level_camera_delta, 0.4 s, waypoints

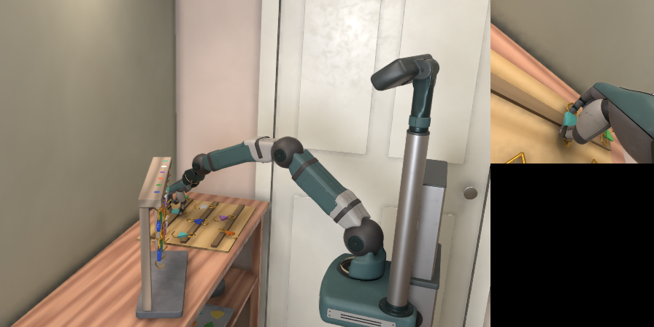R -236 770 1871, 1 100 10, -87 -4 49, 15, tips 15 26 124, 16 68 125, 6 44 71. Base. Camera 798, 1 30 96, 100 -3 0

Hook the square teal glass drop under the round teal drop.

R503469486501501505486t501505499i500496499m500500498
